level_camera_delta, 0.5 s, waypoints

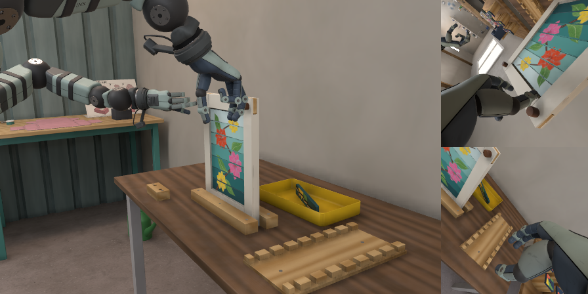R -3 89 677, 0 100 0, 87 0 49, 40, tips 13 13 104, 20 65 106, 5 66 105, -8 34 55. L -97 104 1125, 89 0 45, -45 -1 89, 17, tips 44 -35 100, 14 -85 103, 4 -45 90, -9 -34 73. Base. Camera 422, -1 21 98, 100 3 0

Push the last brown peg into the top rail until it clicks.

R500500500500500499501t500499500i500501500m500500501r500500500 L500501499500499500505t508454466i505479491m500426504r495416513
